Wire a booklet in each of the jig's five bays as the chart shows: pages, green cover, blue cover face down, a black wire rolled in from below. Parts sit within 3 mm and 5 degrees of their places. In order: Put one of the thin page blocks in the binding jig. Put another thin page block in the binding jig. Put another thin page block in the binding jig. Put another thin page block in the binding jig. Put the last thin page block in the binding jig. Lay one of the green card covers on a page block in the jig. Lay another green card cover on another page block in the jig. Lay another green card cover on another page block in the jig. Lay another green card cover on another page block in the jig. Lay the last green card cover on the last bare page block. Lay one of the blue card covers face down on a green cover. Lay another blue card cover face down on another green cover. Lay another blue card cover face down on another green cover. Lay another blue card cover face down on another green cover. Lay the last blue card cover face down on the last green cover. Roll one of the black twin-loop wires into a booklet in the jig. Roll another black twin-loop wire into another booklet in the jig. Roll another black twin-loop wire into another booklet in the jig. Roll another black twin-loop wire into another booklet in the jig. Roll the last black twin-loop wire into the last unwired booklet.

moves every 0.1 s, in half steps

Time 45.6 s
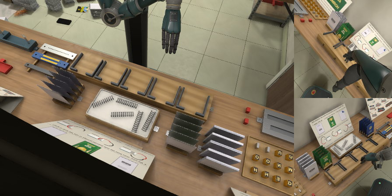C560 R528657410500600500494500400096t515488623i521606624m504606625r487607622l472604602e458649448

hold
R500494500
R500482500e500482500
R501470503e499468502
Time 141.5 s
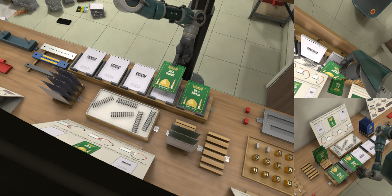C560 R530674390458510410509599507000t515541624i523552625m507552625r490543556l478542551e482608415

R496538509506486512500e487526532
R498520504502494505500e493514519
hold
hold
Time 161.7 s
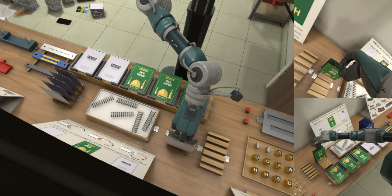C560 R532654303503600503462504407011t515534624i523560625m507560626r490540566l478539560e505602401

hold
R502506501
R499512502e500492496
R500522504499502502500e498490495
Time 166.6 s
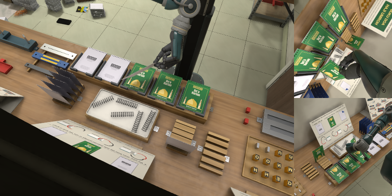C560 R507645372420557482551549429000t515541624i523552625m506551625r490542556l478542551e460580420

R448526581517454539500
R447528579517454539500
R445530578517452539500e460492556
R446530576515452538500e456514583
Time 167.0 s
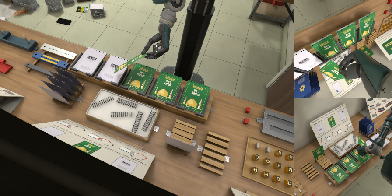C560 R496649386416538461554569452000t515541624i523552625m506551625r490542556l478542551e452578430

R444534575515454538500e454526606
R442538574517454539500e456522619
R443540568517452539500e464514627
R443542564515452538500e471502630
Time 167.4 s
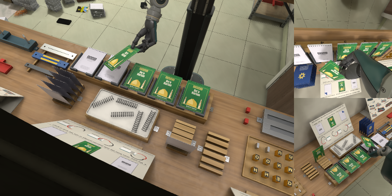C560 R482658403429519433541590483000t515541624i523552625m506551625r490542556l478542551e443583455

R443546559515452538500e482496626
R445552556515452538500e492494609
R452558546514456536500e499498581
R459560536512462530500e504506551
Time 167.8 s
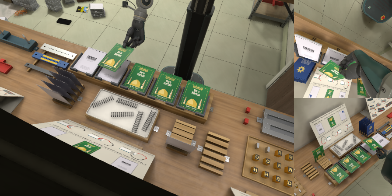C560 R472667413449511415519598502000t515541624i523552625m506551625r490542556l478542551e441583477

R472552522508474520500e505510531
R484536510504488511500e504512520
R494518504502496505500e503508512
Re501502503
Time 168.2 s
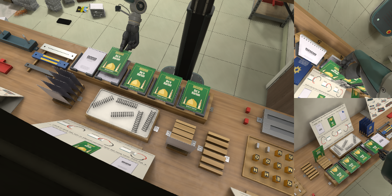C560 R466677417462510408505599509000t515541624i523552625m506551625r490542556l478542551e442585481

hold
hold
Rt500513495i499495498m500492496r500501500
hold
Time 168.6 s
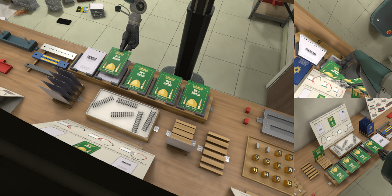C560 R466677416462510408505599509000t515541624i524552625m507551625r490543556l478542551e442585481

R502502501
R503508499499500502500
R503516499499500506500e506520501
R503524499498500508500e509528500
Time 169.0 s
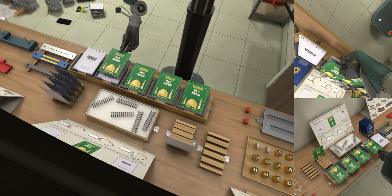C560 R466679416462509408503600509000t515541624i524552625m507551625r490543556l478542551e442587480

R504528500497500507500
R503526499
R503522499496500503500
R502514501
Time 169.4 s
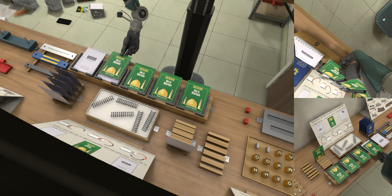C560 R466685416461505408499600506000t515541624i524552625m507551625r490543556l478542551e444593478

R504508502t500507498i499498499m499496498
Rt500499500i500499500m500499500
Ri500501500m500501500
Rt500499500i500502500m500502500
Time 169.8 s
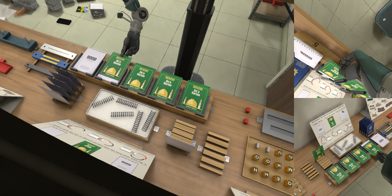C560 R466686416461505408499600506000t515538624i524553625m507552626r490543556l478542551e445594478

Rt500499500i500503500m500503500
Rt500498500i500503500m500503500
Rt500495500i500505500m500507500r500498503l500498503
Rt500496500r500497504l500499503
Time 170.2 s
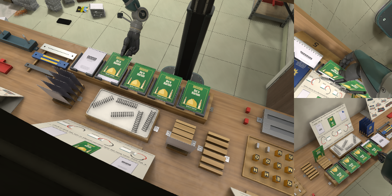C560 R466686416461505408499600506007t515536624i524557625m507558625r490542558l478541552e445594478

Rm499504500r500498507l501498506
Rl501500504
R505498504i500501500r500499503l500500503
R506500512r500500502l500500502
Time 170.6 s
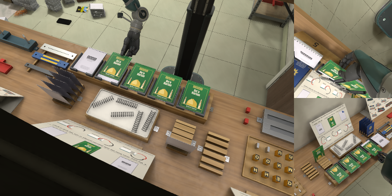C560 R466686416461505408499600506011t515534624i524559625m506560626r490540563l478540557e445594478

R508498520503500499500r500500502
R512494526512500494500
R510490520526500488500r500500502l501500501
R502482505542502482500r500500501
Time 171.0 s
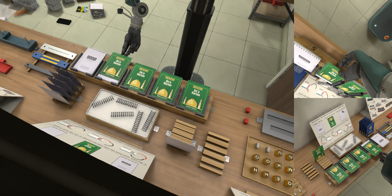C560 R468685421462520410505598520011t515534624i524560625m506560626r490540566l479540559e443590481

R498478490548502479500l500499501
R496478480548500479500l500499501
R493484472543500480500
R491490469529500485500
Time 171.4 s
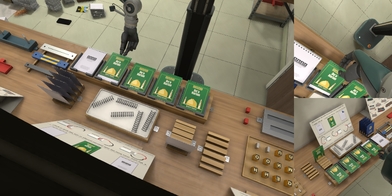C560 R466682417467553422520585550011t515534624i524560625m506560626r490540566l478539560e440579480

R491496469517500493500
R494498480
R498498490
R500498496500500500500
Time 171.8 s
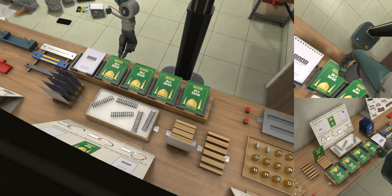C560 R465682413468558425522581554012t515534624i524560625m506561625r490540566l478539560e439577476

hold
R500500496
Rm500499500
hold
Rm500499500
R502498501
R505494504m500498500
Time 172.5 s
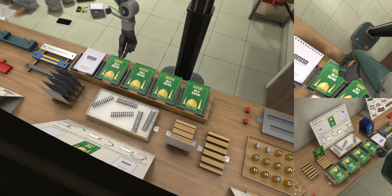C560 R465682413469559425522581554012t515534624i524560625m506561626r490540566l478539560e439577476

R512482512498504499500
R523464513497512496500
R537442496494528488500
R552430470492544480500m500501500
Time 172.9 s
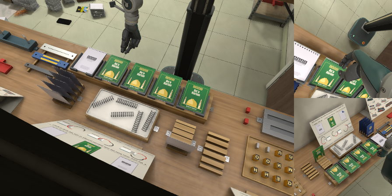C560 R471673413462559429535581548011t515534624i524560625m506559625r490540566l478539560e439575479

R562434445490558475500
R569444429487566472500
R570452418488570470500
R570458414488572470500
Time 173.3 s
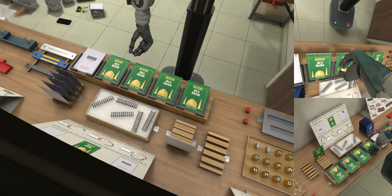C560 R483662400446563444565574520011t515534624i524560625m506560625r490540566l478539560e440578466

R570462409486572469500
R570466405484570468500
R567470401486570469500
R564472400486570469500
